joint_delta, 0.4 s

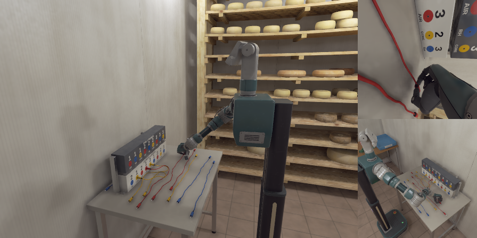R joints 32 63 -73 90 -1 -66 58, 470 -483 19, -11 -69 -72, 99 -16 0, 2, tips 18 34 106, 19 57 108, 7 44 64, -10 41 57, -22 41 52. Torso joints 802. Base. Camera 121 1009 733, 24 -93 -27, -97 -25 -2

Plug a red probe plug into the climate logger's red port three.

R507557495591472564443499t500503498i500496498m500501501r499501499l500500501 B500500500
